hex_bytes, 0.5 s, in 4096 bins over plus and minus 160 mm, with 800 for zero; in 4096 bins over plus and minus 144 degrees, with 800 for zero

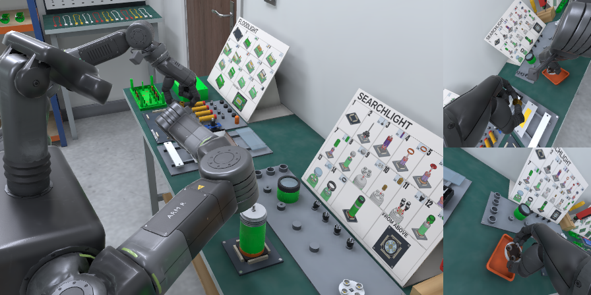R -9 670 899, 0 100 0, 100 0 0, 43, tips 16 18 124, 24 75 125, 6 76 125, -10 42 59, -21 41 53. L -111 526 1060, 0 100 0, -99 0 14, 4, tips 18 -33 106, 18 -60 108, 6 -45 63, -11 -43 56, -22 -42 51. Base. Camera 1533, 0 53 85, 100 0 0

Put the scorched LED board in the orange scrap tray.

8047F49BC800800800B70800800800800800800800800800800800800800800800800800800800800800FFF800800800800800800800800800800800800800800800800800800
